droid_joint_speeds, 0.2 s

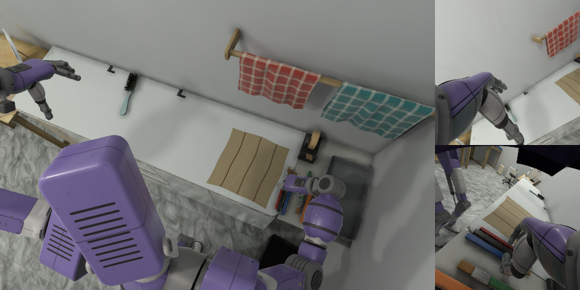R joints 39 38 -12 78 76 -91 -86, 433 -284 830, 0 0 -100, 1 100 0, 11, tips 17 28 107, 17 65 108, 6 43 74, -10 40 66. L joints 43 119 25 104 120 -92 24, 309 349 1402, 0 0 -100, -100 0 0, 96, tips 15 12 123, 21 -106 124, 4 -106 125, -13 -107 122. Torso joints 485. Base. Camera 144 -190 1965, 30 21 -93, 39 -92 -8

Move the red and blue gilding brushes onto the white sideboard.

[0.00, 0.00, 0.00, -0.01, 0.00, 0.01, -0.01, 0.88, 0.000, 0.000, 0.000, 0.000, 0.000, 0.000, 0.000, 0.000, 0.000, 0.000, 0.000, 0.000, 0.00, 0.00, 0.00, 0.00, 0.00, 0.00, 0.00, 0.00, 0.000, 0.000, 0.000, 0.000, 0.000, 0.000, 0.000, 0.000, 0.000, 0.000, 0.000, 0.000, 0.000, 0.000, 0.000, 0.00]
